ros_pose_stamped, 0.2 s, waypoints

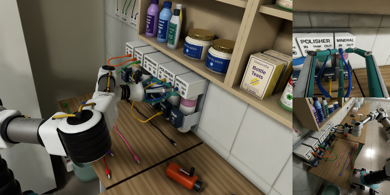R 731 -271 273, 98 -16 -14, -21 -85 -49, 32, tips 0 -22 200, 19 11 200, -20 11 200. Base. Camera 126 -898 780, 51 67 -54, 82 -56 8
pose: {position: {x: 0.7311, y: -0.2711, z: 0.2725}, orientation: {x: -0.712, y: 0.251, z: -0.645, w: 0.115}}
gripper: {position: 0.0318}
thumb: {thumb_x: 0.0000, thumb_y: -0.0219, thumb_z: 0.1999}
index: {index_x: 0.0194, index_y: 0.0114, index_z: 0.1997}
middle: {middle_x: -0.0195, middle_y: 0.0113, middle_z: 0.1996}
base: {forward: 0.0000, left: 0.0000, turn_left: 0.000}

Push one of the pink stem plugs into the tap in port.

pose: {position: {x: 0.7125, y: -0.2706, z: 0.2720}, orientation: {x: -0.712, y: 0.251, z: -0.645, w: 0.115}}
gripper: {position: 0.0302}
thumb: {thumb_x: 0.0000, thumb_y: -0.0214, thumb_z: 0.1999}
index: {index_x: 0.0190, index_y: 0.0113, index_z: 0.1997}
middle: {middle_x: -0.0186, middle_y: 0.0112, middle_z: 0.1992}
base: {forward: 0.0000, left: 0.0000, turn_left: 0.001}
